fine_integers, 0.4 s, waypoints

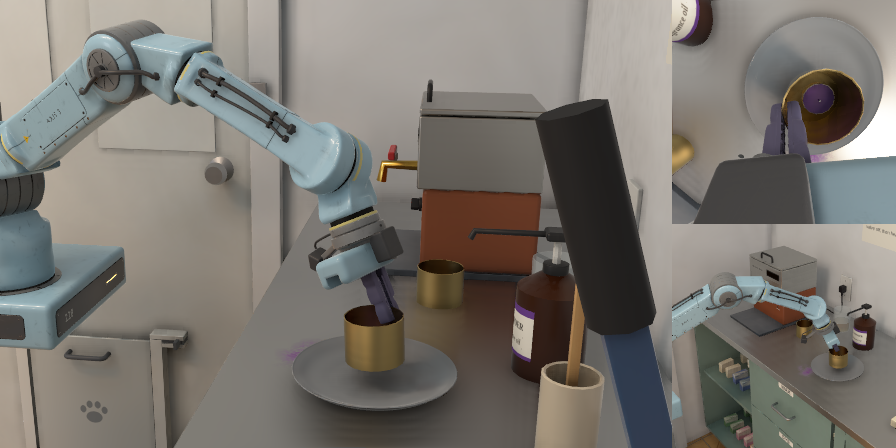R 729 -317 84, 41 -21 -89, -47 -88 0, 4. Camera 775 -1236 456, -12 95 -28, 99 12 1
72940,-31698,8441,28628,-7138,6951,415

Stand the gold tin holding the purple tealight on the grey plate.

73046,-31576,6594,28626,-7125,6952,0
